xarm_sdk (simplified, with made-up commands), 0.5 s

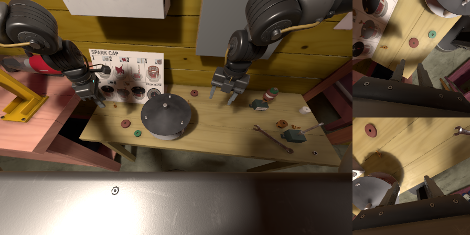R 442 -182 245, 0 0 -100, -42 -91 0, 66. L 451 330 212, 0 0 -100, -96 -27 0, 32. Base. Camera 119 0 617, 53 0 -85, 0 -100 0
right.set_servo_cartesian([442.3, -181.8, 244.7, -179.8, -0.1, -25.0])
right.set_gripper_position(510)
left.set_servo_cartesian([450.8, 329.8, 211.8, -180.0, -0.2, -74.2])
left.set_gripper_position(249)
base.move(0.0, 0.0, 0.0)

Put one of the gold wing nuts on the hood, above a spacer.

right.set_servo_cartesian([450.5, -325.9, 228.0, -180.1, -1.0, -25.0])
left.set_servo_cartesian([450.6, 330.0, 212.0, -180.0, -0.2, -74.2])
